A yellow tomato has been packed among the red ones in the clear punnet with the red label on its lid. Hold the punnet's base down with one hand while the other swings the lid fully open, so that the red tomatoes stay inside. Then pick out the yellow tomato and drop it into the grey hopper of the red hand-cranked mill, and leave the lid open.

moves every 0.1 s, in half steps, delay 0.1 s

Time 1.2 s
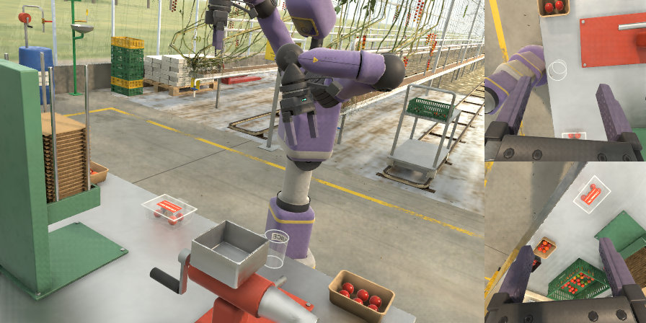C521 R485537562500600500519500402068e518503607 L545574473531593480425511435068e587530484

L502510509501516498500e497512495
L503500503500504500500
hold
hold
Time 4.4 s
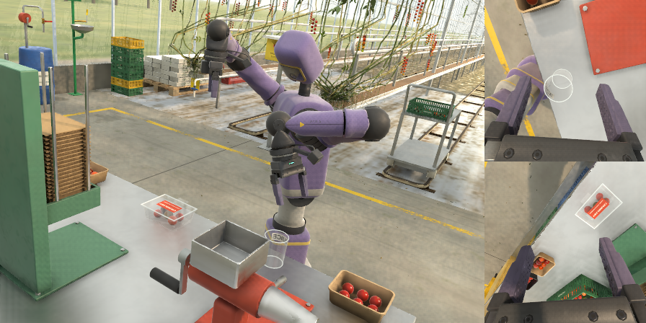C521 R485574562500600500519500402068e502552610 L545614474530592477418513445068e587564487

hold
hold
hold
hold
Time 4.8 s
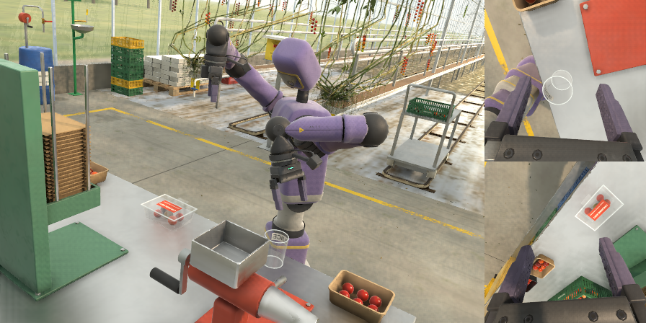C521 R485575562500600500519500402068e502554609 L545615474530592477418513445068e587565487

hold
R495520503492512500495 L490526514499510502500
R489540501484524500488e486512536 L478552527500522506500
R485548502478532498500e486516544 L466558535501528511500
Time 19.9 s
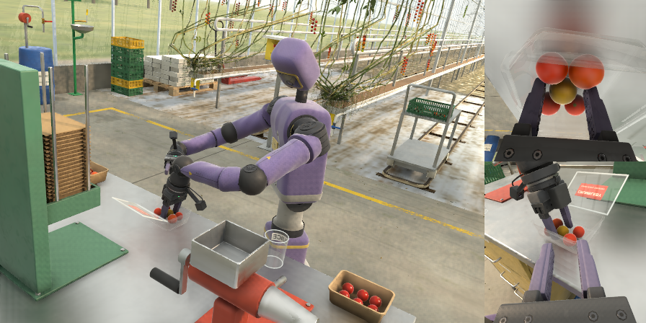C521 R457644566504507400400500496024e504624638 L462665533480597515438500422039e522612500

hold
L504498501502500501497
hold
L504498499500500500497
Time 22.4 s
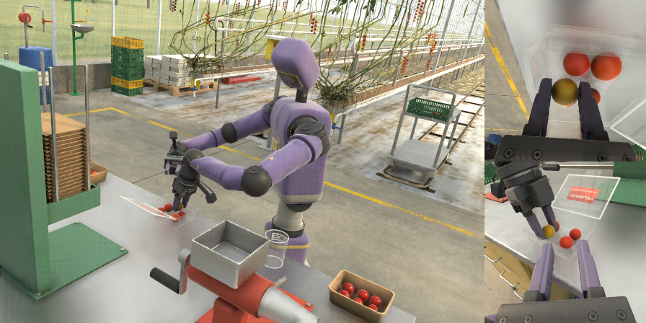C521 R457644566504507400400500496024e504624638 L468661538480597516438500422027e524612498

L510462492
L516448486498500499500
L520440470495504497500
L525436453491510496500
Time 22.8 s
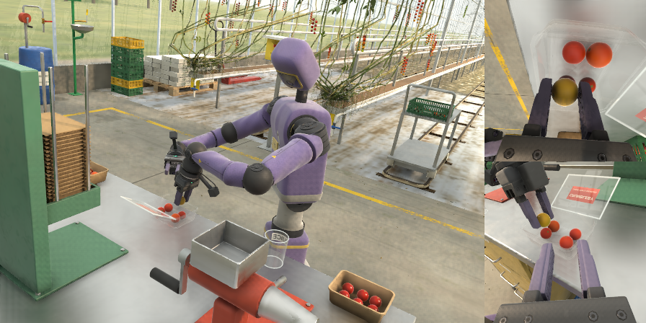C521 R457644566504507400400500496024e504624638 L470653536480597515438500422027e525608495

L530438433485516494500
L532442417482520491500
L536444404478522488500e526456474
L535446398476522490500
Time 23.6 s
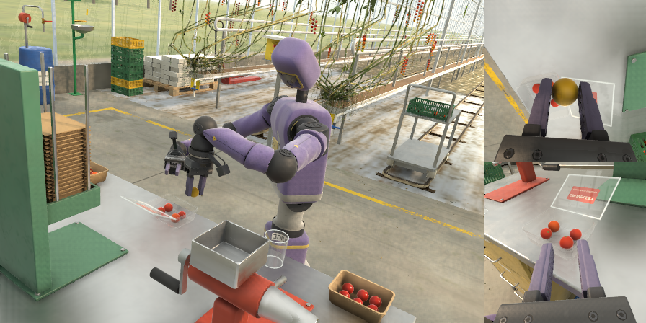C521 R457644566504507400400500496024e504624638 L483628499494599491418490444027e538593483

L538444396474524489500
L536446396474524489500
L536446396474524489500
L536448396474524489500
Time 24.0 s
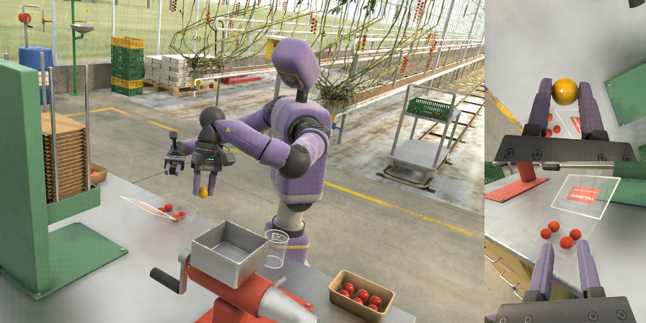C521 R457644566504507400400500496024e504624638 L490616475498596474408488463027e544588480

L536456394474524487500
L537464392474524487500
L537472390474522489500
L538478388473522491500
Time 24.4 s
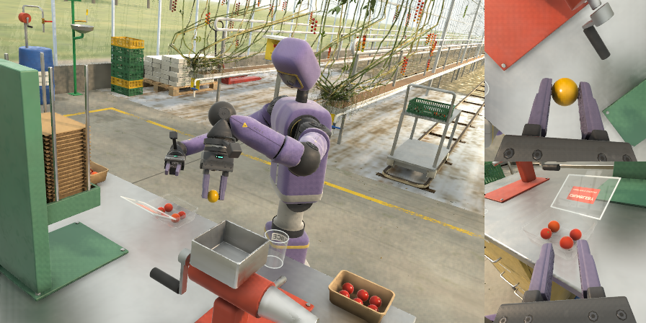C521 R457644566504507400400500496024e504624638 L497606451500590457402491482027e549585479

L537486390474524489500
L536492396476522490500
L530502411479518492500
L526512426483514494500
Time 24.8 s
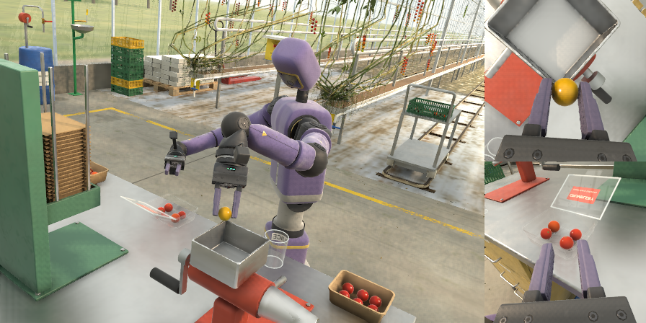C521 R457644566504507400400500496024e504624638 L505603427497582442400497500027e553585478

L519520449489508495500
L512524470494504498500
L508520484
L506512493
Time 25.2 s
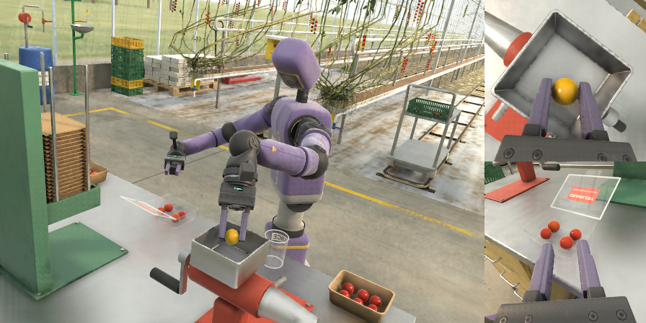C521 R457644566504507400400500496024e504624638 L508608414496577437400500507027e553587478

L504506501498500499500
hold
hold
hold
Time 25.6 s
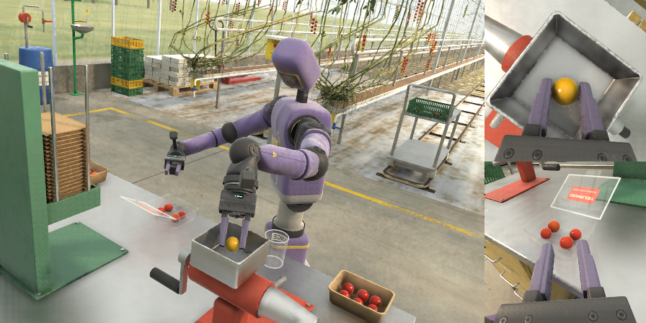C521 R457644566504507400400500496024e504624638 L509610413496577436400500507027e554587478

hold
hold
L502496507
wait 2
L503498505
hold
L503498505500500500517
hold
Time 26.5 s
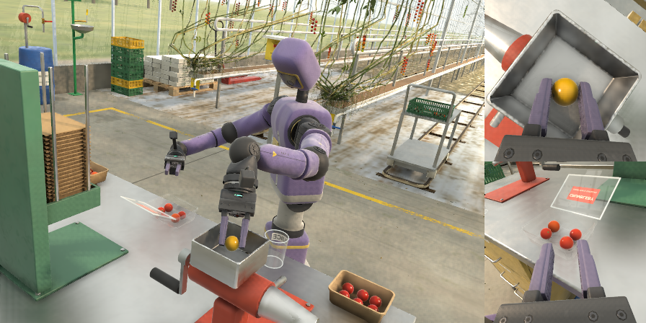C521 R457644566504507400400500496024e504624638 L508610413496577436400500507027e554587478

hold
hold
hold
L504488507
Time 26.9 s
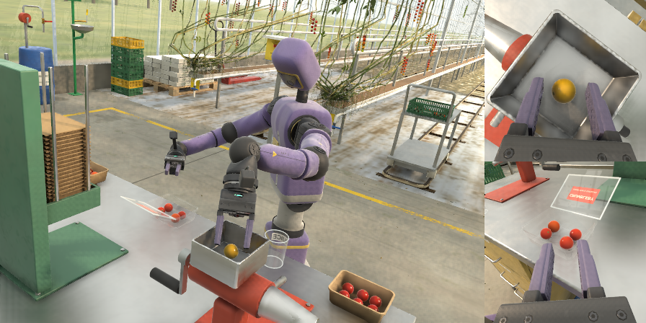C521 R457644566504507400400500496024e504624638 L509610413496577436400500507044e554587478

L507476512
L511460521
L515450531
L521450545
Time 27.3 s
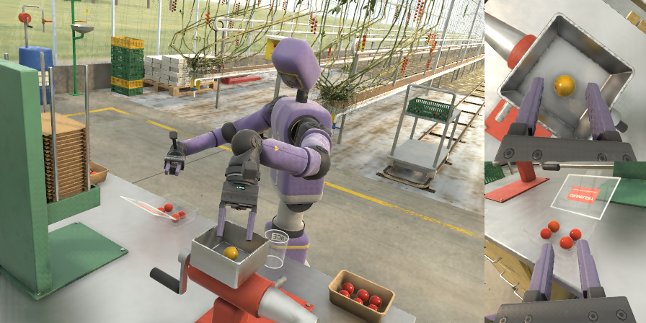C521 R457644566504507400400500496024e504624638 L510605415496577436400500507044e555586477

L527456557
L527464561
L526470559500500500500
L521480545
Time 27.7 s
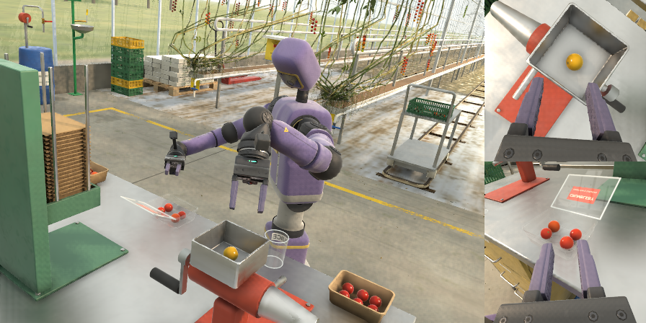C521 R457644566504507400400500496024e504624638 L514595426496576436400500507044e562586477

L513488528
L507494514
hold
L503498505
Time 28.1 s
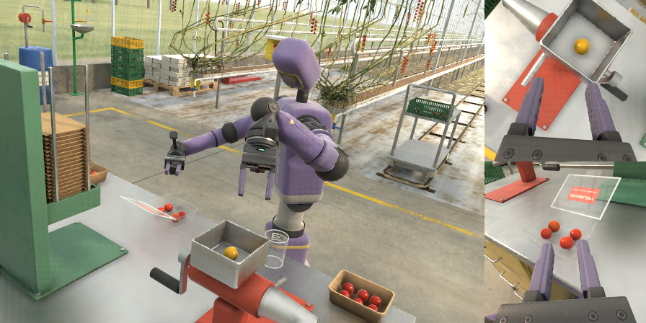C521 R457644566504507400400500496024e504624638 L517592432496576436400500507044e565586477

hold
hold
hold
hold
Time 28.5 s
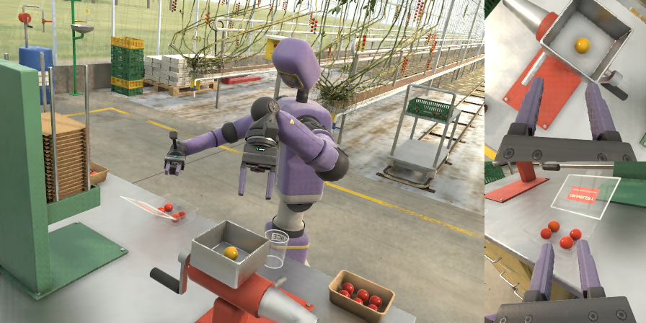C521 R457644566504507400400500496024e504624638 L518592433496576436400500507044e565586477

hold
hold
hold
hold
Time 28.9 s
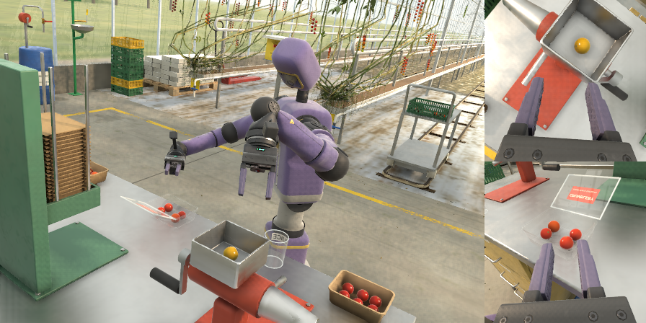C521 R457644566504507400400500496024e504624638 L518592433496577436400500507044e565586477

hold
hold
hold
hold
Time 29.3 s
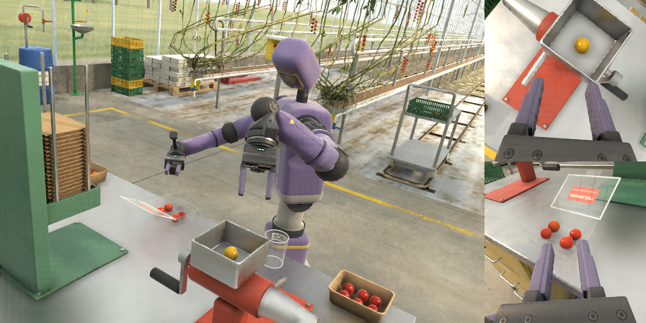C521 R457644566504507400400500496024e504624638 L518592433496577436400500507044e565586477

done
